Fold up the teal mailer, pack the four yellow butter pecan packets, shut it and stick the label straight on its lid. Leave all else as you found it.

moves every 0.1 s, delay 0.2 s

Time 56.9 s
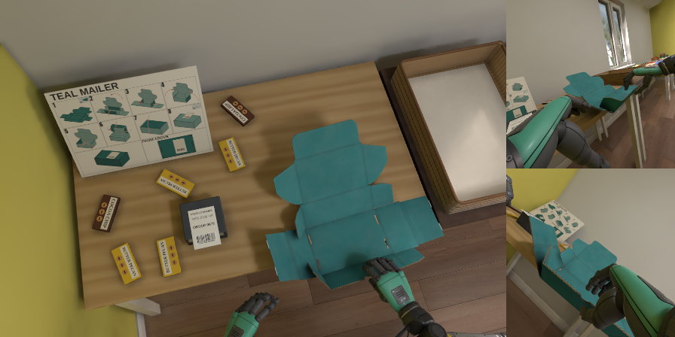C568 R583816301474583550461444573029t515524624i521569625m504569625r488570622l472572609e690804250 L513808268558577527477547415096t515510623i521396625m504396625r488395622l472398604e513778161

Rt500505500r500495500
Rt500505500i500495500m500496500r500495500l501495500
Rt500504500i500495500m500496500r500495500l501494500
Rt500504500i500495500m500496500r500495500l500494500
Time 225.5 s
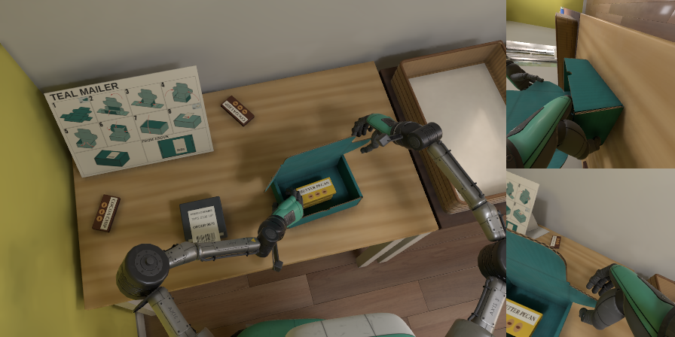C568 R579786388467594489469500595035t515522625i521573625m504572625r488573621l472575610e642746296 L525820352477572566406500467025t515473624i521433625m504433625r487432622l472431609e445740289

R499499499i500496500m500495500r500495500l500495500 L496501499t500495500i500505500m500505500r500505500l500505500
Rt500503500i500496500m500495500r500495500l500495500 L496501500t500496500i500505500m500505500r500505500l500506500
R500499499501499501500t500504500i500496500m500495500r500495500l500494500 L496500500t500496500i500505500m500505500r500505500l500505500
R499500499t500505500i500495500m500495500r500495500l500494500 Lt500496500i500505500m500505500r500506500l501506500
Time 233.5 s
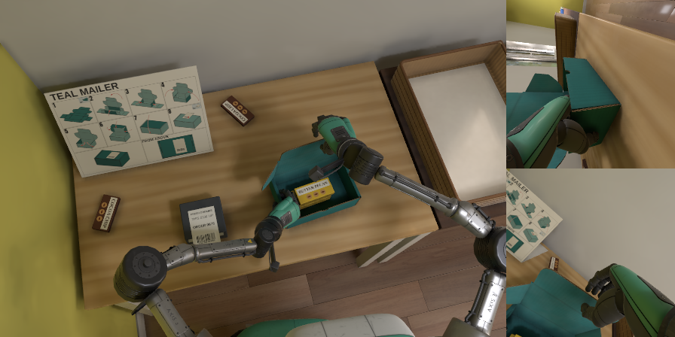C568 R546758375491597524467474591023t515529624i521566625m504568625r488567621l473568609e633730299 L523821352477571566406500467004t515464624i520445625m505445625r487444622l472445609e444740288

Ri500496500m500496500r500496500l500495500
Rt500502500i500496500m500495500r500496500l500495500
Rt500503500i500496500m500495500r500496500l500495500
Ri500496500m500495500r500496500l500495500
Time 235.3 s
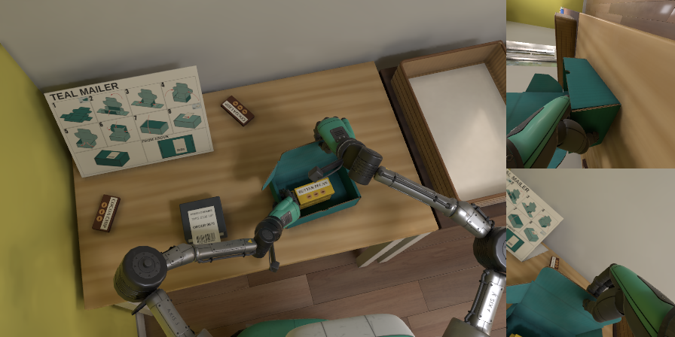C568 R546759375491596526467473590000t515538623i520551624m504551624r488551622l473553609e633730299 L523821352477572566406500467004t515464624i520445625m504445624r486444622l472445609e444740288

R504505490520500507500e525515488
R504507490520500508500e522519489
R504508490520500508500l501496499
R504510490519500508500
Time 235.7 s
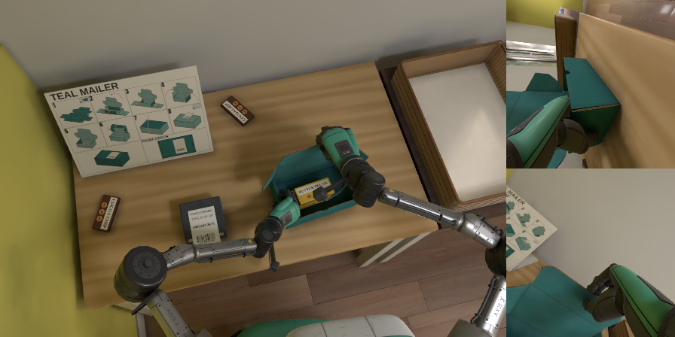C568 R547760372483585549471448580000t515538623i521551625m504552625r487551622l472555610e642735295 L523821352477571566406500467004t515464624i520445625m504445625r486444622l472445609e444740288

R504512490519501508500
R504516489519501508500
R504519489519501508500
R503524490519501508500e505532493
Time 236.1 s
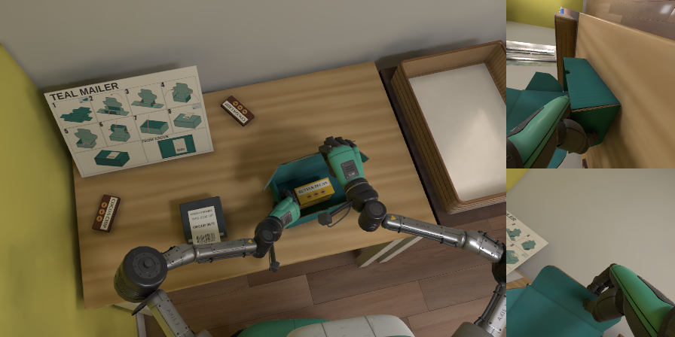C568 R549762367474564572477423560000t515538623i521551625m504552625r487552623l472555610e648746291 L523821352477571566406500467004t515464624i520445625m504444625r486444622l472445609e444740288

R503528492519501508500t501516494r501493497l502494498
R502531494518500507500
R501532497517500507500
R499532501516500507500t502516494r501494497l500499500
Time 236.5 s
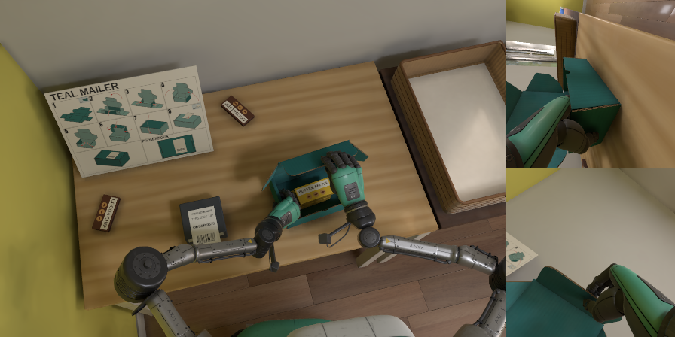C568 R551768363470544585485410541000t515539623i521551625m504552625r487551622l473551609e650758288 L523821352477571566406500467004t515464624i520445625m504444625r486444622l472445609e444740288

R497531505517500507500
hold
R499501503496500499500e501496501
R499485501485500495500e511479499
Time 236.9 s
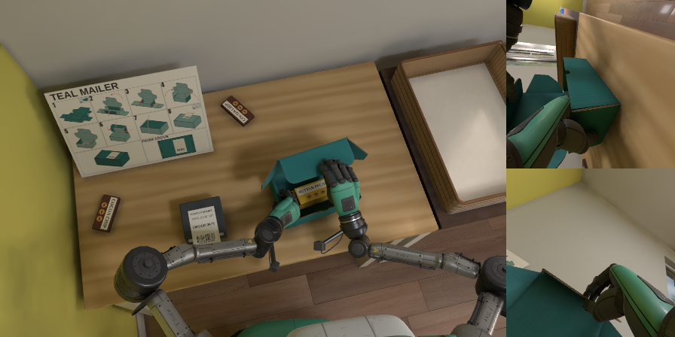C568 R550776364468521592492402520000t515537624i521552625m504553625r487551622l473550609e645768288 L523821352477571566406500467004t515464624i520445625m504445624r486444622l472445609e444740288

R499478502481500494500e512473499
R498482503484499495500
R499490502
R499498501
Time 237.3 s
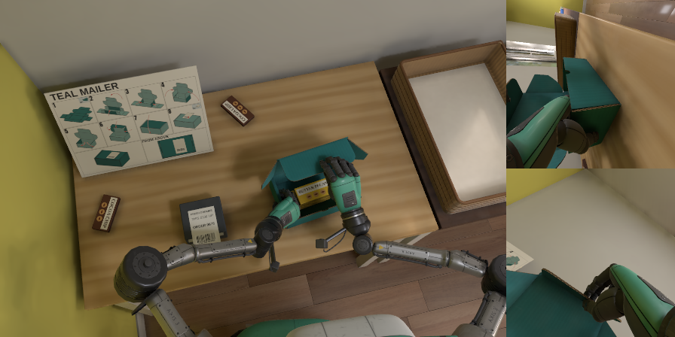C568 R550770364470541586486409539000t515537624i521551625m504551625r487550622l473550609e649760288 L523821352477572566406500467004t515464624i520445625m504445624r486444622l472445609e444740288

hold
hold
hold
L500500501
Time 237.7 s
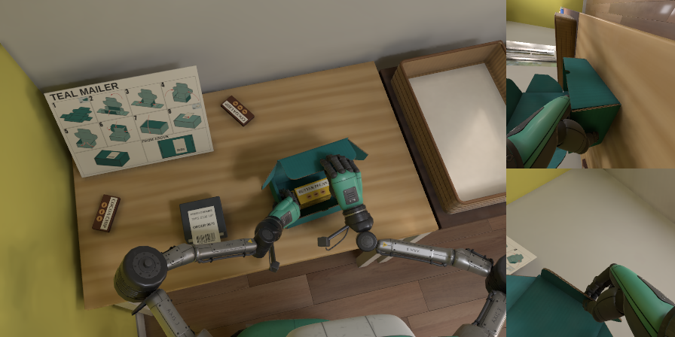C568 R550769364470543585485410541000t515537624i521551625m504551625r487550622l473550609e650759288 L523821352477572566406500467004t515464624i520445625m504445624r486444622l472445609e444740288

hold
L500501501
Rt502518493i500493497m500498499
hold
L500500500500500500500t506473488i500514494r500502499
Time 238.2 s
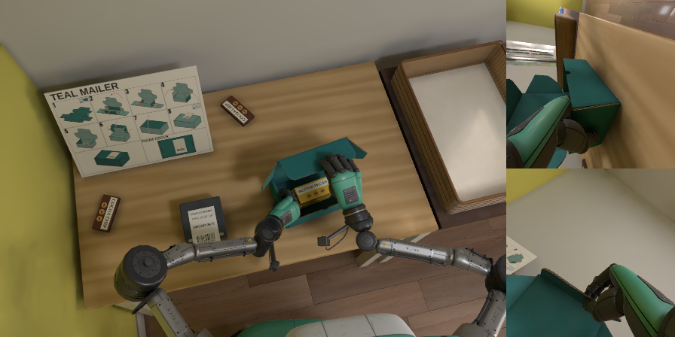C568 R550769364469544585485410541000t515537624i521551625m504552625r487550622l473550609e650759288 L523821352477572565406499467004t516463624i520445625m504444625r486444622l472445609e444739288

hold
hold
Lt505473488i499513494l500501500
L500500500
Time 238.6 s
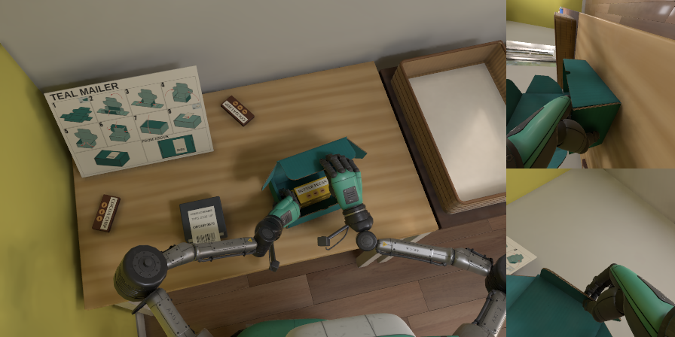C568 R550769364469543585485410541000t515537624i521551625m504552625r487551622l473550609e650759288 L523820352477572565406499467005t516464624i522444625m504444625r486444622l473445609e444739288

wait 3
Rt502515495i499494498 Lt504477491i498510496m500506497r501501500
Rt501506498i499498499m500499500r500498499 Lt501490497i499504499m500503499r500501500
Rt500499500i500501500m500501500r500501500 Lt500501500i501500500m500499500r500499500l500499500
Rt500499500r500501500l500501500 Lt500501500i501499500
Rt500498500i501502500m500502500r500502500l500503500 Lt500501500i500498500m500498500r500498500l500498500
Rt500498500i500502500m500503500r500502500l500504500 Lt500501500i500498500m500498500r500497500l500497500
Rt500496500i500505500m500505500r500505500l499506500 Lt500504500i500495500m500495500r500495500l500494500
Rt500490500i500514500m500512500r500512500l500512500 Lt500509499i500490499m500491500r500491499l500491500
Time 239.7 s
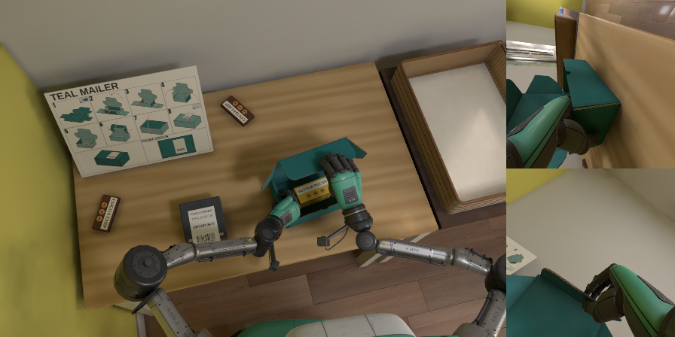C568 R550770364469544585485410541004t515535624i522554625m504554625r487553622l473552609e649759288 L523820352477572565406499467009t516466625i523442625m504442625r486442622l473443609e444739288

Rt500489500i500517499m500513500r500515499l500516500 Lt500507500i499492500r501491500l500492500
Rt500493500i499511500r501511499l500513500 Lt499504500r501494500l499492500
Rr501507500l500508500
Rl500504500 Li499500500
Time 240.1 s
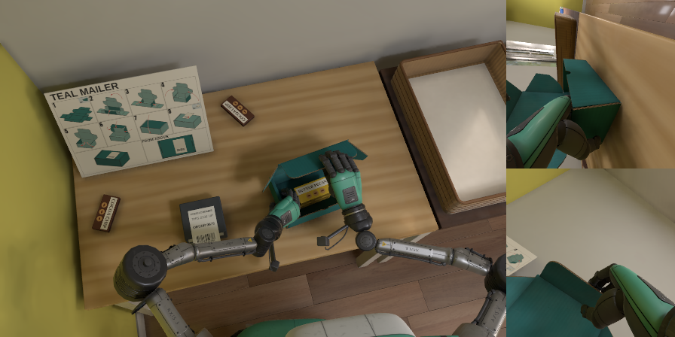C568 R550770364469544585485410541028t515525624i521569624m504567625r487568621l473568609e649759288 L523821353477572565406499467025t516474624i522433625m504434625r487433622l473433609e444739288

R501499499t500499500i500501500m500502500r500502500l500503500 L500499499t500501500i499499500m500499500r500499500l500498500
R505492494496500499500t500493500i500506500m500508500r500507500l500508500 L500490496t500506500i499494500m500493500r500493500l500493500e494500495
R511483488492500497500t500488500i500512500m500513500r500512500l500511500 L500477493500500499500t500510500i500490500m500490500r500490500l500490500e489497490
R518478487488498497500t500486500i500513500m500514500r500513500l500511500 L501466491e489486489
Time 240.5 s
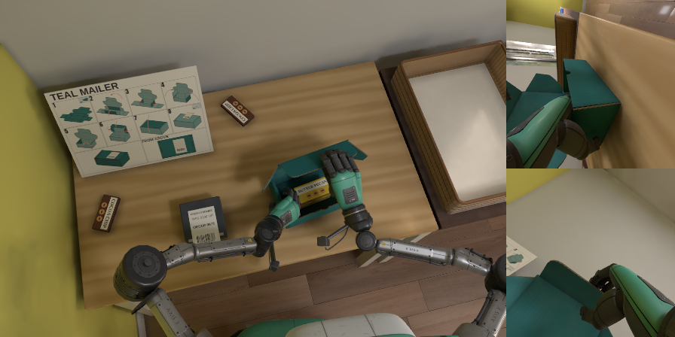C568 R551769364470545584485411543033t515523624i521571625m504571625r488572622l473574609e650758287 L523819352477572565406499467029t515475624i521431625m504431625r487430622l472428609e444739287

R525482491485496498500 L500460490e492477489
R533489502482493500500l500503500 L494463487499497496500e485481482
R540493512479490502500l500503500 L485471484496493491500e476492473
R539497515480489504500 L478483482495490487500e471502468
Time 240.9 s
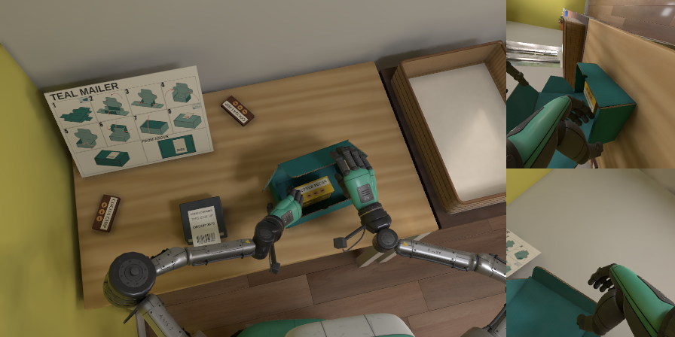C568 R560763360467561572479421558060t515510624i521584625m504585625r488584622l473585609e660748278 L523805348478573565406502466045t515483624i521423625m504423625r487422622l472420609e439733282

R532498513483490505500 L477491484495490486500
R527501512485491504500 L478496485495490487500
R525499513487492503500e503477492 L479495487495490488500t500502500i500498500m500497500r500498500l500498500
R520500510489494502500 L484497490496492490500t500507500i500493500m500492500r500493500l500494500
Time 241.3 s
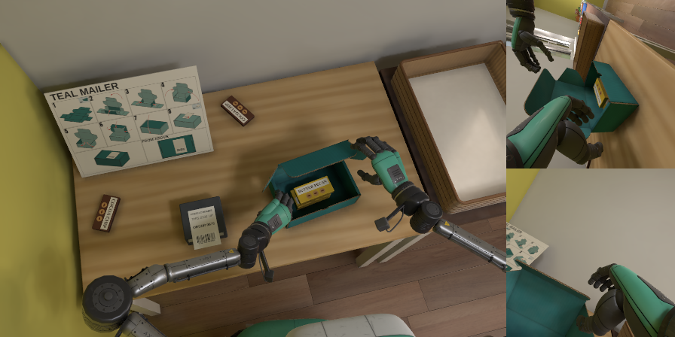C568 R573763365455574549474436572061t515509624i521584625m504585625r488585622l473587609e666741269 L514800341484580557413516453046t515484624i521423625m504423625r487422622l472420609e428735269

R515499507492496502500 L489497495497494492500t500507500l501495500
R512502505493496501500 L492498497497495494500
R512500506494497501500e496481500 L492498499497496495500l500498500
R513499507494498501500e497489501 L492498498498496494500
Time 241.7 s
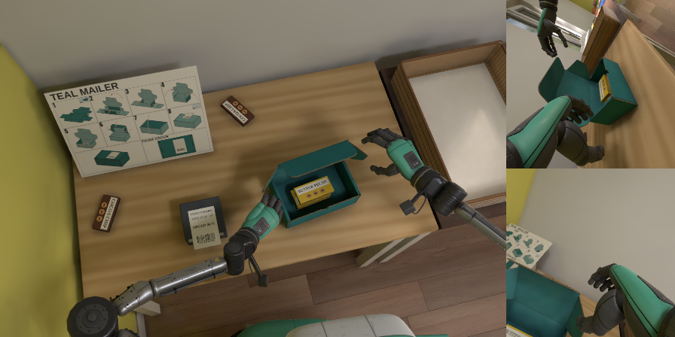C568 R580763368450578537470444577061t515509624i521584625m504585625r488585622l473587609e666733267 L509799338489585552420524445059t515490624i521416625m504416625r487416622l473415609e424738261

R512499506494497501500e499501502 L492498498498496494500
R511501505493496501500e500509504 L493497497498495494500l500499500
R511500505493496502500 L493497498498495494500
R518503512489494503500 L489495502496492489500
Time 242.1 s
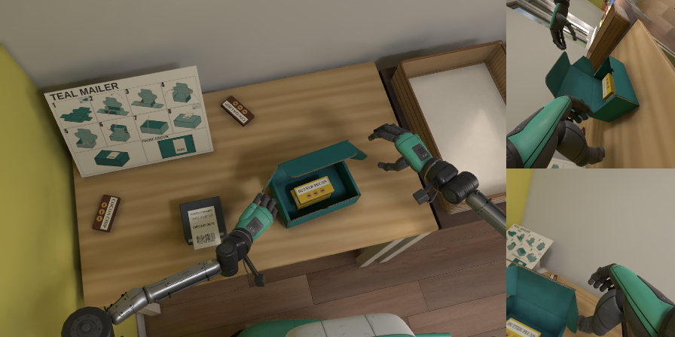C568 R584763370447580528467451580061t515509624i521584625m504585625r488585622l473587609e665731268 L506799337493587549426528439060t515491624i521416625m504415625r487415622l473413609e421740256

R527506522484491503500 L483491507493487482500
R522512531483489504500 L481488515491483477500
R509517538485490504500e468517547 L482487521490481476500
R492526544489493503500e458526551 L484487524490481476500
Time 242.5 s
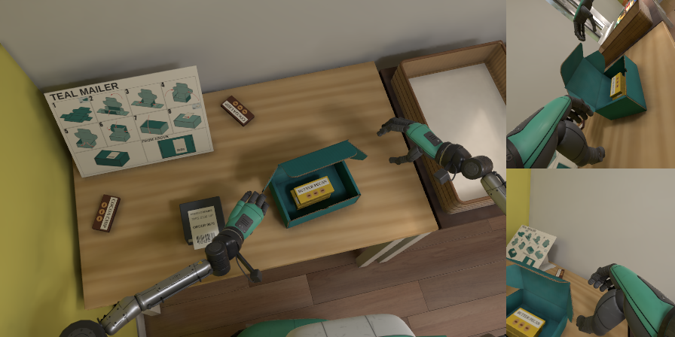C568 R593766379441581503458466584061t515509624i521584625m504585625r488585622l473587609e661736276 L500795340508591540448538424060t515491624i521416625m504415625r487415622l473413609e419742249

R481533547492496502500e448531552 L484486525491481476500
R468537533495498501500e455529538 L485486524491482476500
R460537513 L485487523491482476500
R468526500 L492487525492482477500
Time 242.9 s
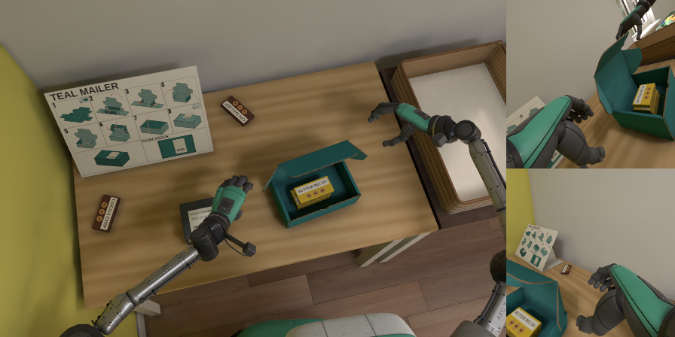C568 R586777393439579490453474585061t515509624i521584625m504585625r488585622l473587609e642747296 L495791348526591533479539411060t515491624i521416625m504415625r487415622l473413609e419742249

R485511497 L501489529492483478500
R498501500500501500500 L518491537493485481500e515491539
L534494545494487483500
L532496537496491489500
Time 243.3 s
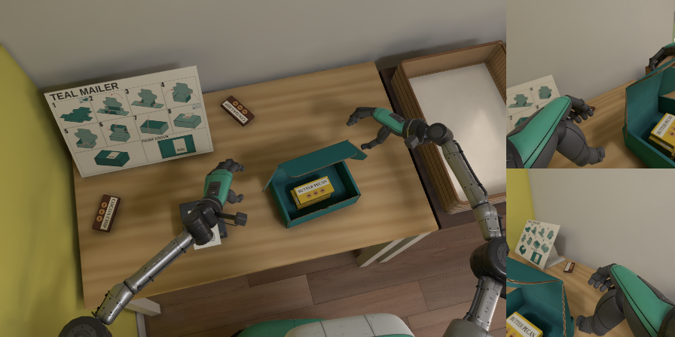C568 R577783393439579491454474585061t515509624i521584625m504585625r488585622l473587609e640751297 L496786360546583532511530405060t515491624i521416625m504415625r487415622l473413609e422740257

L518499518
hold
L499499498
hold
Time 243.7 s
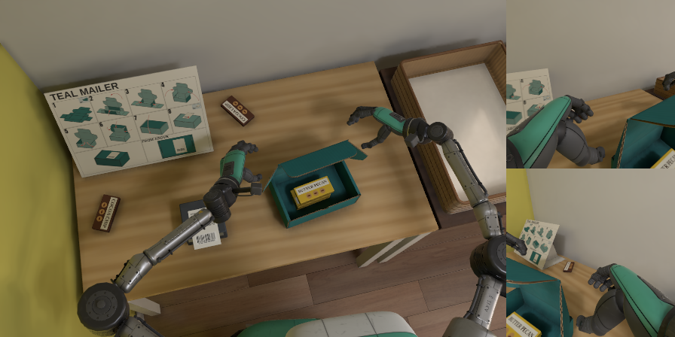C568 R577784393439579490454475585061t515509624i521584625m504585625r488585622l473587609e640751297 L505785370552579532521525406060t515491624i521416625m504415625r487415622l473413609e428739269

hold
hold
hold
L500500500
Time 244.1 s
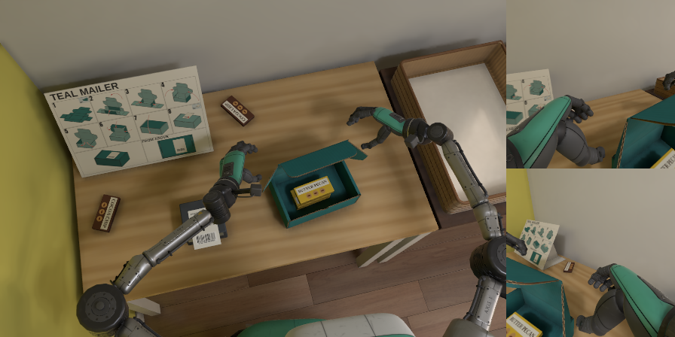C568 R577784393439579491454475585061t515509624i521584625m504585625r488585622l473587609e640751297 L504785370552579533521525406060t515491624i521416625m504415625r487415622l473413609e428739269

R500499499
hold
hold
R498501495504499502500 L506501491504499501500
R495501489508498504500 L511501484508499502500
